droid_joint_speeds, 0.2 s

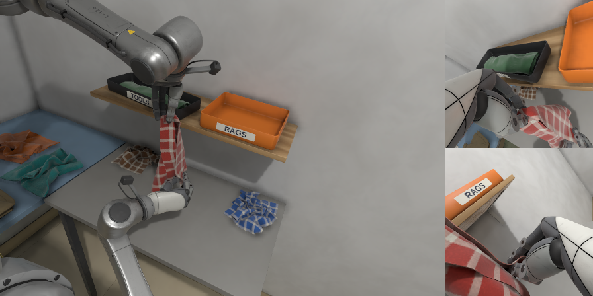R joints 14 9 -51 112 -62 -87 151, 577 -77 220, 95 25 -17, 26 -97 -1, 0, tips 17 42 135, 27 54 136, 6 52 136, -11 52 131. L joints 123 32 -91 105 102 -98 135, 569 -28 424, -9 0 -100, -71 -71 6, 0, tips 18 -45 133, 26 -58 135, 6 -59 136, -11 -53 132. Torso joints 761. Base. Camera 62 -352 752, 78 25 -57, 38 -91 13

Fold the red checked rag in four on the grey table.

[0.00, 0.00, 0.00, 0.00, 0.00, 0.00, 0.00, 1.00, 0.000, 0.000, 0.000, 0.000, 0.000, 0.000, 0.000, 0.000, 0.000, 0.000, 0.000, 0.000, 0.00, 0.00, 0.00, 0.00, 0.00, 0.00, 0.00, 1.00, 0.000, 0.000, 0.000, 0.000, 0.000, 0.000, 0.000, 0.000, 0.000, 0.000, 0.000, 0.000, 0.000, 0.000, 0.000, 0.00]
